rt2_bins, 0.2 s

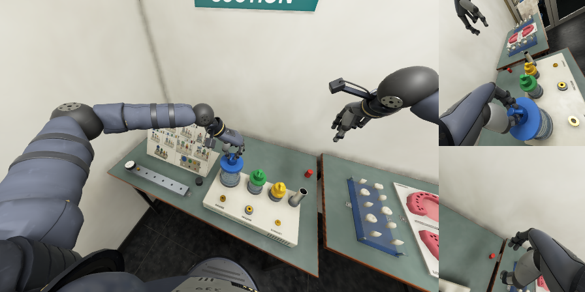R 560 -299 1151, 0 0 -100, 94 -34 0, 52, tips 15 13 124, 24 80 126, 7 80 125, -10 40 66, -21 39 60. L 512 34 1009, 0 0 -100, -27 96 0, 10, tips 16 -34 124, 23 -57 125, 6 -59 125, -9 -41 58, -21 -40 53. Base. Camera 129 15 1472, 67 13 -73, 19 -98 0

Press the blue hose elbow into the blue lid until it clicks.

0 128 128 128 128 128 128 117 128 128 128 128 128 128 128 128 128 128 128 128 128 128 128 128 128 127 129 128 128 255 128 133 129 129 126 129 128 125 129 127 127 128 128 128 128 128 128 128
